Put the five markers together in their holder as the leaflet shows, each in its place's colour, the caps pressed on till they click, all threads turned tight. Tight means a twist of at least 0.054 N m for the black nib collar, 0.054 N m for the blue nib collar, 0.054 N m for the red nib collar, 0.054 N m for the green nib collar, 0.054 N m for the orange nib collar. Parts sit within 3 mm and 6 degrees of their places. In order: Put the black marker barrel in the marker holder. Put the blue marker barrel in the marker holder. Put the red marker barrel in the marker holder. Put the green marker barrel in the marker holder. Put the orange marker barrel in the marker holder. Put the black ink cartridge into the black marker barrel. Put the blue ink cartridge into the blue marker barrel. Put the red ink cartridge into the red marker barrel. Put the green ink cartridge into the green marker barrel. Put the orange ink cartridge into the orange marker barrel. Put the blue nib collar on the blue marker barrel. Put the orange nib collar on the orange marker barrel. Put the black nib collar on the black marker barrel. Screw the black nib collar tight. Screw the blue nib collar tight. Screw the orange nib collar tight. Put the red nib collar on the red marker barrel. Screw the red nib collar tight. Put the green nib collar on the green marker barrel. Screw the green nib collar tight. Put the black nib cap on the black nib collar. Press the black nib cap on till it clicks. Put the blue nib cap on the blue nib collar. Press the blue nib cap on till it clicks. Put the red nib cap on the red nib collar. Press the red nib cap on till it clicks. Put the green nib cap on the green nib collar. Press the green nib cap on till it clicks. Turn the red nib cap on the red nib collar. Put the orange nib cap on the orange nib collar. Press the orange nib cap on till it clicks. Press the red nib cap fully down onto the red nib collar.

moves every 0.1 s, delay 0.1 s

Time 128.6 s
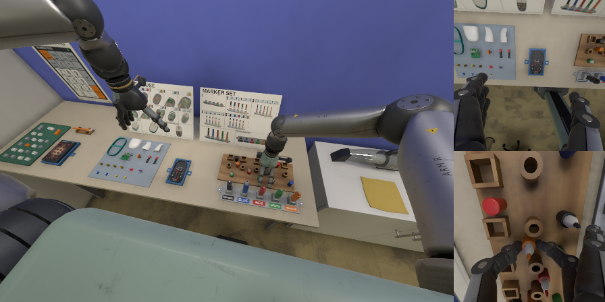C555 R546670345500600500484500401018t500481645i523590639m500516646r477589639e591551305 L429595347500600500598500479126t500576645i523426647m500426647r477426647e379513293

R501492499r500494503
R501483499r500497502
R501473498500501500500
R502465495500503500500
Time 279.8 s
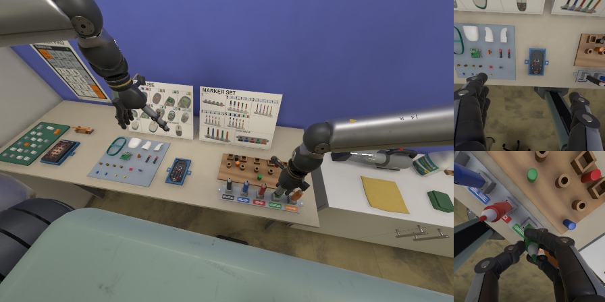C555 R555647309500600500575500566017t500486643i523501643m500521647r477500643e614533290 L429594347500600500598500479126t500576645i523426647m500426647r477426647e379513293

Rm500484495
R501499499500503500500
R501499499500522500500
R501500499500542501500
R501500499500551501500
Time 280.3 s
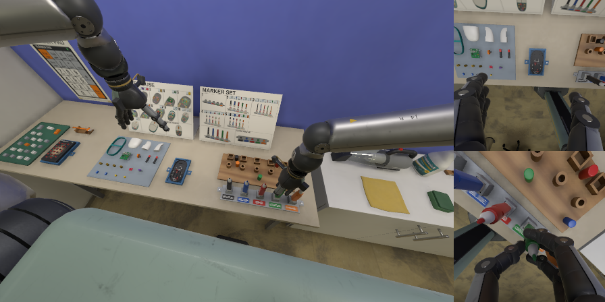C555 R555647309501600500583499555017t500486643i523500643m500521647r477500643e614534290 L429594347500600500598500479126t500576645i523426647m500426647r477426647e379513293

R501500499500553500500
R501500499500553500500e501506500
R501499498501553500500
R501499498501552500500
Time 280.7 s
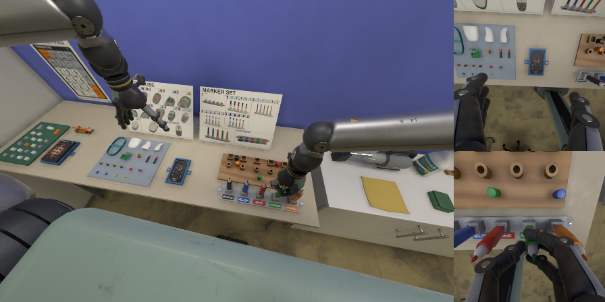C555 R555647309500600500598500481017t500486643i523500643m500521647r477500643e616537289 L429594347500600500598500479126t500576645i523426647m500426647r477426647e379513293

R501500498500553500500
R502500499500554500500e503505499
R501500499501552500500
R501500499501553500500
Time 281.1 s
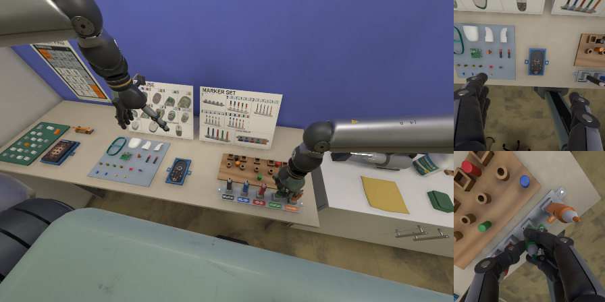C555 R555647309500600500556500417017t500486643i523500643m500521647r477500643e617540289 L429594347500600500598500479126t500576645i523426647m500426647r477426647e379513293

R501500499500554500500
R501499499500553500500e502506499
R501499499501553500500
R500500498501552500500t500511496m500483494r500499500
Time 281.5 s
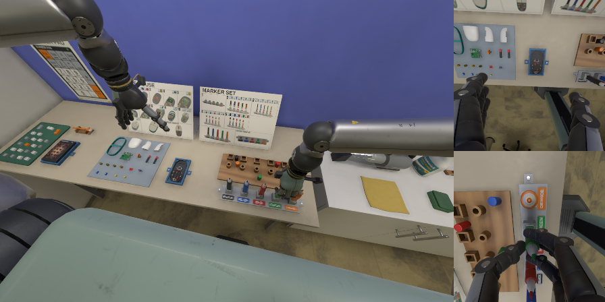C555 R555647309500600499470500405017t500486644i523500643m500521647r477500643e618544288 L429594347500600500598500479126t500576645i523426647m500426647r477426647e379513293

R500500498501552500500e502504499
R501499499501553500500
R500499499501553500500e498500501
R500500499500553500500e498494502
